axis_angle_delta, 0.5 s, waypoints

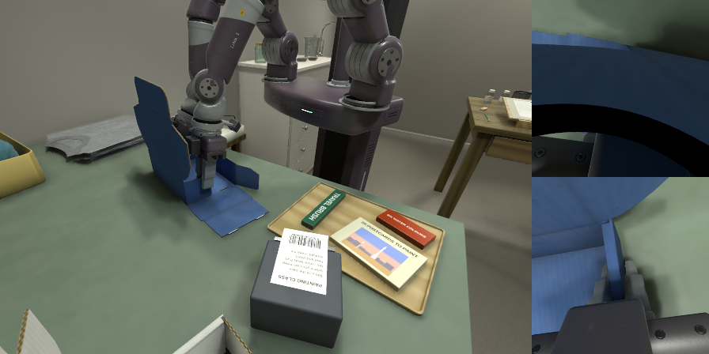R 517 -132 26, 58 6 -81, 11 -99 1, 13. L 485 85 50, 16 2 -99, 12 -99 0, 16. Base. Camera 664 596 379, -50 -70 -52, -82 57 2

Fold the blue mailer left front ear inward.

right position: -0.2 -0.1 -1.1; rotation: -0.15 -0.98 -0.15 1.0; gripper: 0.7
left position: -7.1 0.4 4.3; rotation: -0.37 0.87 -0.34 3.5; gripper: 0.7
base: 0.0 0.0 0.0
